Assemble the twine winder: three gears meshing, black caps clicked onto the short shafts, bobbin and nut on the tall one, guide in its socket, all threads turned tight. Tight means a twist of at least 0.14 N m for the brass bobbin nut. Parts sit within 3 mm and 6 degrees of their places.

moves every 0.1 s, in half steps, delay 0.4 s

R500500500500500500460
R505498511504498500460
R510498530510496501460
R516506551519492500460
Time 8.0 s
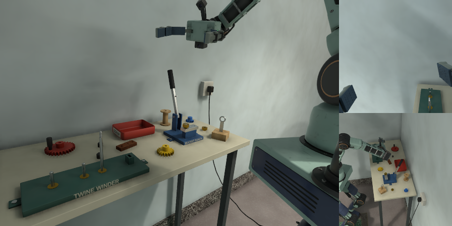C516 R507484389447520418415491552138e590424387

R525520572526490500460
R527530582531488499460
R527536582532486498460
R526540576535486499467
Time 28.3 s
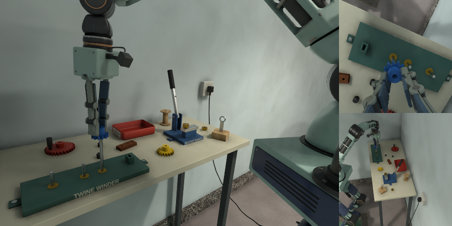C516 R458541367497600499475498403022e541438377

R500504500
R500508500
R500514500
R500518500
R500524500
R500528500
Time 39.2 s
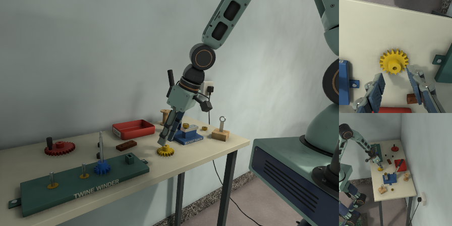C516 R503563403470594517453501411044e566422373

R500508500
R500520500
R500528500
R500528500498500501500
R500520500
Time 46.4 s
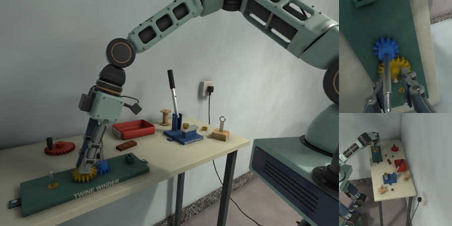C516 R451565360472594481557501418022e541451396

hold
hold
hold
hold
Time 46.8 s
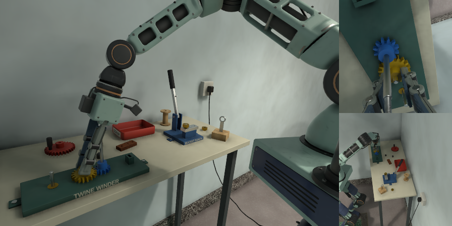C516 R451565360472594481557501418022e541451396

hold
R500488500
R498468501
R489456512498502501500
R471456533498506501500
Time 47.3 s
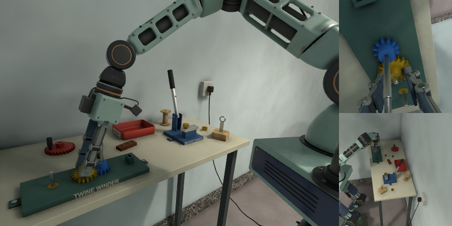C516 R451565360472594481557501418034e541451396

R454464551498508501500
R441476564499510503500
R432486572499512503500
R432494572499512503500
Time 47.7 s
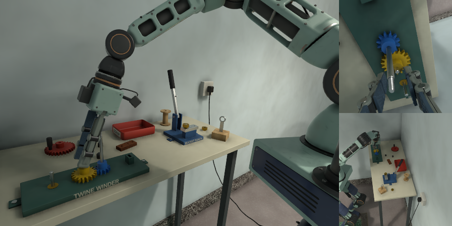C516 R449557363471594481556500417034e543450397

R432500575498512504510
R432502575499514506500
R434506574500514504500
R434508571500512504500
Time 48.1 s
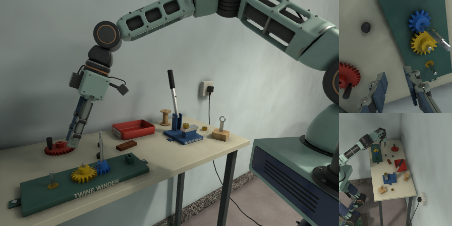C516 R435553378469593483549500413034e539457399

R442512561499510503500
R460516545499508503500
R476516525
R489508512
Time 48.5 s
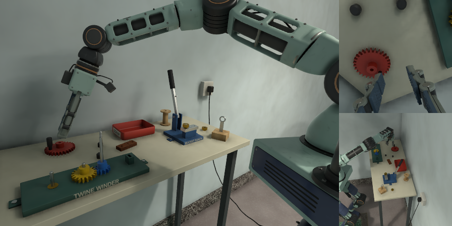C516 R421554394465592485541500409044e531470400

hold
hold
hold
R500524500
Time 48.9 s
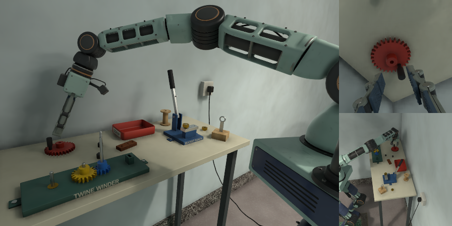C516 R415557401464592485537500407044e526478398

R500548500
R497558499
R497546499
R500528500
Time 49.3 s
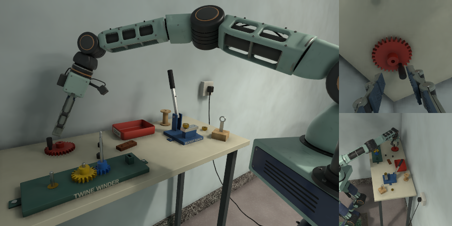C516 R415559401463592486537500407044e526478398

hold
hold
R500500500500500500472
hold
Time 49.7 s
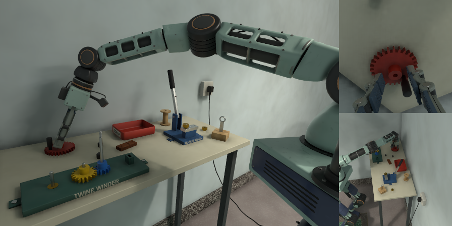C516 R415569401463592485537500407044e524483399

hold
hold
hold
hold
hold
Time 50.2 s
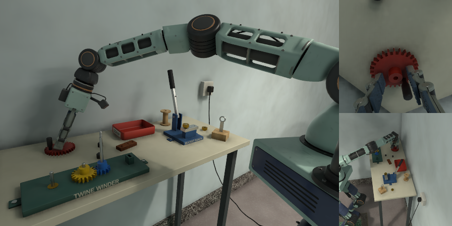C516 R415569401463592485537500407033e525483399

hold
R503476493500502500490
R508452483500506500500e516460502
R518436462501510502500e523434499
R527438439500512500500
R537446424499514498500
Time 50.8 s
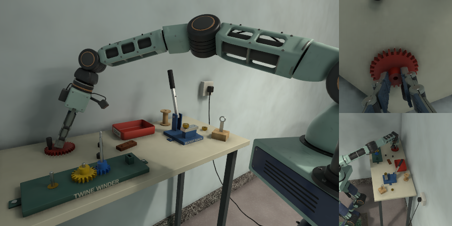C516 R415569401463592485537500407022e525481399

R539458417499516498500
R541472412499516498500
R541480409499516498500
R543488408499516498500
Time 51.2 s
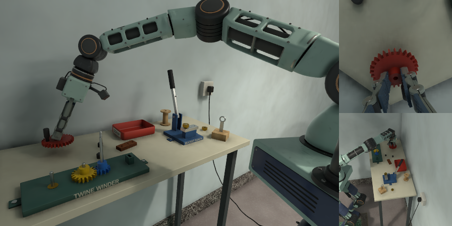C516 R419556391461592489530501404022e531464396

R544492410499516498500
R542500411499516498500e509452437
R540506415499514498500e506462439
R530514433500510500500e501476450
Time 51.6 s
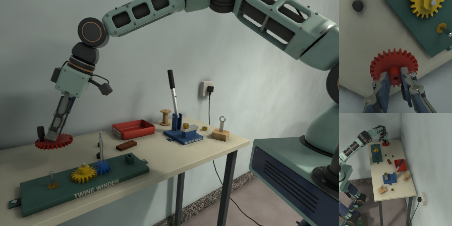C516 R428550372460592494517501402022e535448385

R521518455500508500500e496490464
R512514478499504498500
hold
hold
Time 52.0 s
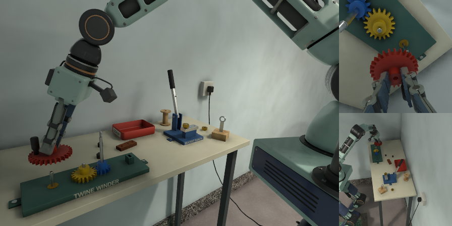C516 R436550353460592498506500400022e536440372

hold
hold
R498504501
R498508501501500502500
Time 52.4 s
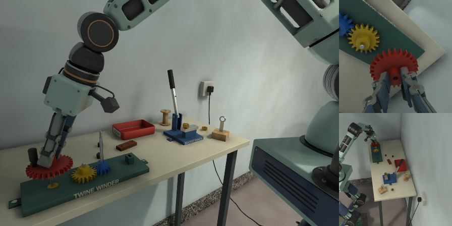C516 R438553349460592499504500400022e536440370

R498512501
R500512500
R501512502
R501510502
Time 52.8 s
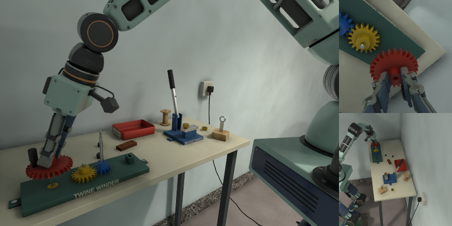C516 R438554349460592499504500400022e536440370

R500510500
R500510500
R500510500
R500510500
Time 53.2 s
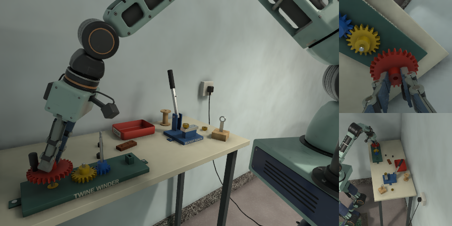C516 R438556349460592499504501400022e535441369

R500510500
R500510500
R500512500
R500512500
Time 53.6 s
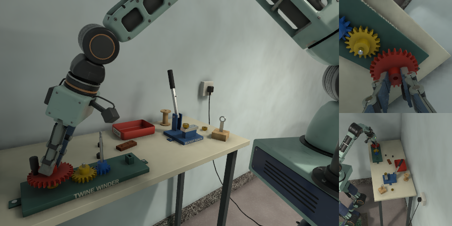C516 R438559349460592499504501400022e533442369

R500510500
R500510500
R500512500
R500512500
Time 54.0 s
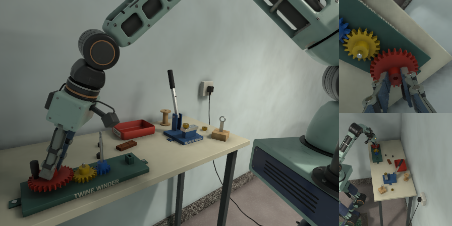C516 R438561349460592499504501400022e532443369

R500510500
R500508500
R500506500
hold
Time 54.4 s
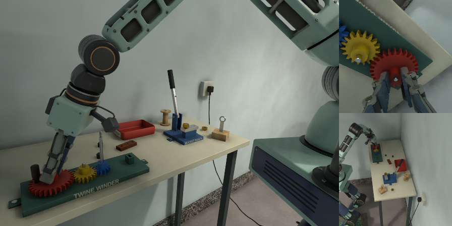C516 R438564349460592499504501400022e531444368

hold
R500502500500500500512
hold
hold
hold
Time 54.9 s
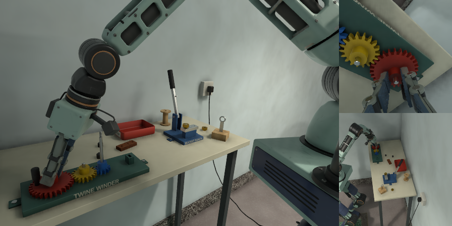C516 R438565349460592499504501400022e531444368

R504490502
R512474504500502500500
R517462520500504500500
R517462544501508497500
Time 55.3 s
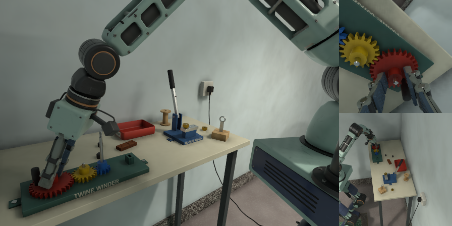C516 R438565349460592499504501400034e531444368

R513472572501514497500
R514482588499518498500
R517492596499518498504
R521504598500520496500
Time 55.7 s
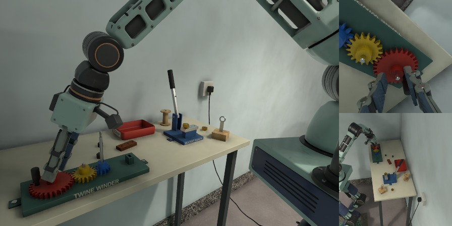C516 R441559352460592500502501400034e536440370

R523516595500520496500
R525528591501518497500
R524536575502516499500
R518542546500512500500
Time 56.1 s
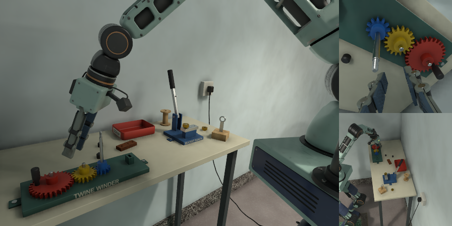C516 R445556371462592505489501401037e541438377

R509534521
R503516508502502499500
hold
hold
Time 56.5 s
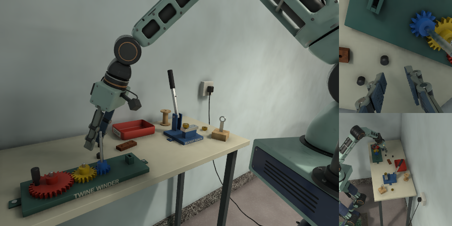C516 R450562389464593509476501403038e541440381

R500500500
R500508500
R502520499
R500526500
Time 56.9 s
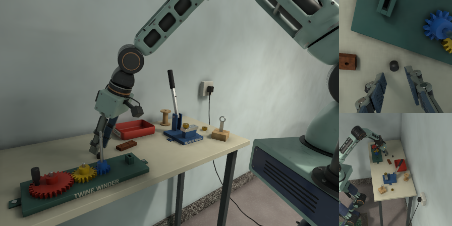C516 R451565390465593510474501403038e540441381

R500524500
R500518500
hold
hold
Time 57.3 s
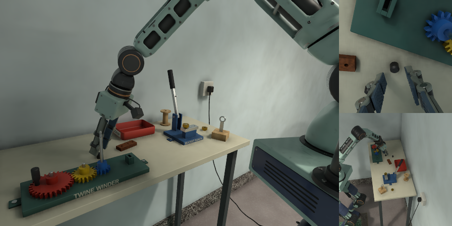C516 R451568390465593510475501403038e538443381

hold
R500500500500500500472
hold
hold
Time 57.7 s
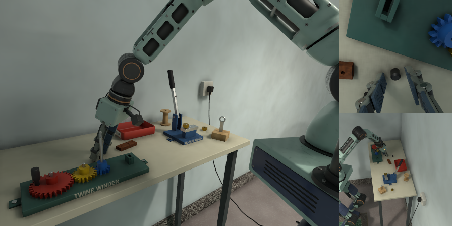C516 R451571390465593510474501403038e537444380

hold
hold
hold
hold
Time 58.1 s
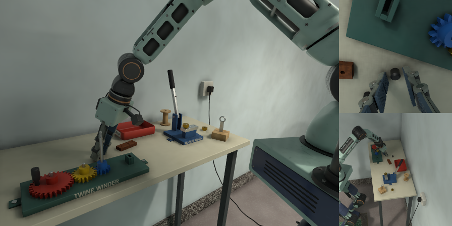C516 R451571390465593510474501403018e537444380

hold
R501478497500496500500
R501452490500490500500
R501430480500480500500e545478528
R500422471499472498500e551478534
R502422466499468498500
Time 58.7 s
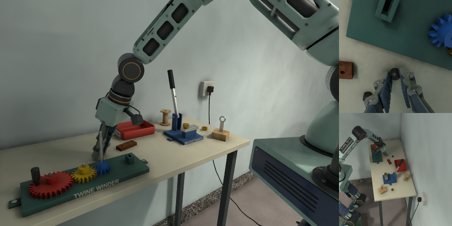C516 R451570390465593510476501403017e538443381

R501426457498466501500
R502438448498466501500
R502450444500466500500
R501468435500466500500
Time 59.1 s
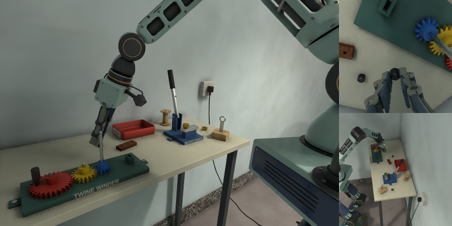C516 R451554384464593504494501400017e548438385

R502490430500468500500
R504524436500468500500
R502550448500468500500
R500560467498474501500
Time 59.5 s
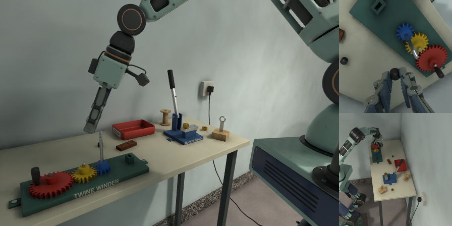C516 R451542372464593494519502402017e553435387

R500554486498480501500
R501530494
R500510500
hold
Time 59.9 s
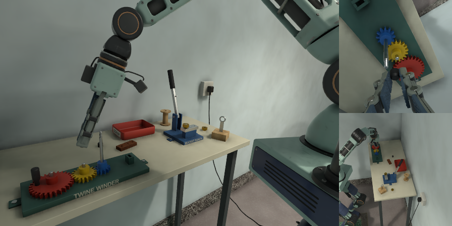C516 R452551361466593486541502409017e548440390

hold
hold
hold
R500504500
